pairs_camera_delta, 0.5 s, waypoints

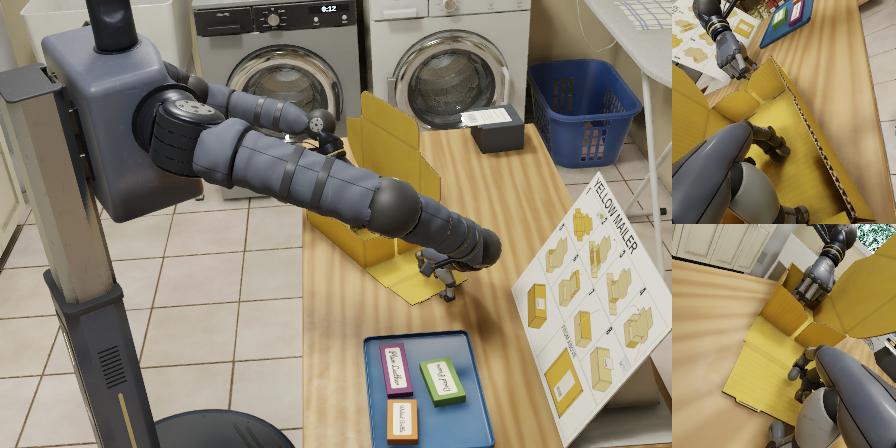R 198 128 1759, -2 73 68, -46 -61 65, 33, tips 15 14 109, 16 80 110, 6 43 74, -10 41 66, -22 39 60. L 25 -11 1970, 7 84 54, -57 -41 71, 60, tips 16 -6 124, 24 -82 125, 6 -81 125, -10 -40 65, -21 -39 59. Base. Camera 1084, -7 -84 -55

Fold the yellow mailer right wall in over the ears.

R: position x=-5 y=+0 z=+13 rotation rx=-0.1 ry=-0.1 rz=+0.1 grip=+1 thumb thumb_x=+0 thumb_y=+0 thumb_z=+1 index index_x=+0 index_y=+0 index_z=+0 middle middle_x=+0 middle_y=+0 middle_z=+0 ring ring_x=+0 ring_y=+0 ring_z=+0 little little_x=+0 little_y=+0 little_z=+0 | L: position x=-1 y=+12 z=+10 rotation rx=-0.6 ry=+0.1 rz=+0.2 grip=-3 thumb thumb_x=-1 thumb_y=-4 thumb_z=+0 index index_x=-1 index_y=+0 index_z=+0 middle middle_x=+0 middle_y=-2 middle_z=+1 ring ring_x=+0 ring_y=+0 ring_z=-1 little little_x=+0 little_y=+0 little_z=+0 | base forward=+0 left=+0 turn_left=+0.0
